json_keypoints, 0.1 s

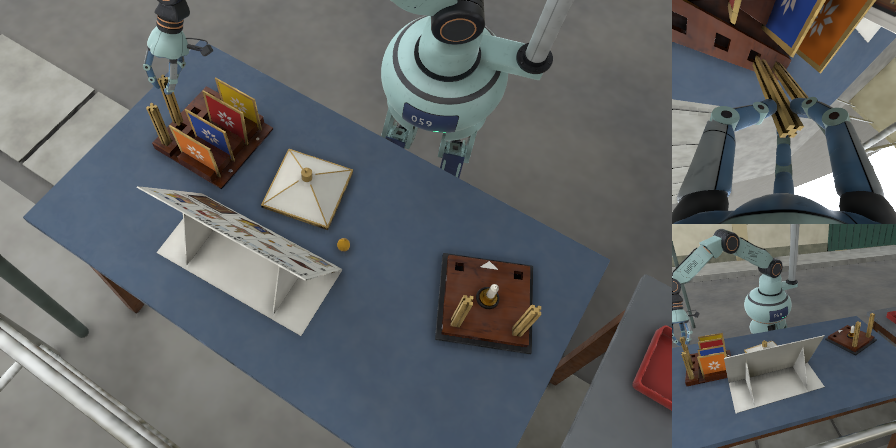R 261 -635 201, 41 -12 -90, 87 -24 43, 19, tips 0 -18 146, 15 8 148, -15 8 148. Base. Camera 1073 67 1404, -43 -14 -89, -31 95 0
{"arm": {"points": [211.9, -620.6, 309.9, 243.9, -630.5, 193.0, 278.0, -639.8, 209.7], "thumb": [0.0, -18.2, 146.1], "index": [15.4, 7.9, 148.2], "middle": [-15.1, 8.0, 148.2]}, "base": [0.0, 0.0, 0.000]}

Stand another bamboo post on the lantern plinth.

{"arm": {"points": [212.0, -620.3, 367.9, 250.1, -631.7, 254.0, 271.4, -637.4, 264.3], "thumb": [0.0, -14.8, 144.7], "index": [-1.9, 4.2, 140.5], "middle": [2.1, 3.7, 140.2]}, "base": [-0.1, -0.2, 0.000]}
